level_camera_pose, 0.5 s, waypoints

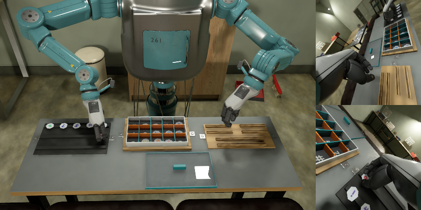R -202 765 711, 1 100 -2, 24 -2 -97, 18, tips 16 32 124, 24 63 125, 6 65 125. L 257 666 689, 0 100 0, 75 0 67, 12, tips 13 -33 124, 21 -61 125, 4 -61 125. Base. Camera 784, 1 66 75, 100 -1 0
R450691428501600498524498403018t500500500i500500500m500500500 L564667422500600500575500567012t500500500i500500500m500500500 B500500500

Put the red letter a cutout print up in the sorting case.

R449692428501600498524498403000t500509498i499494499m501494499 L564667422500600500575500567013
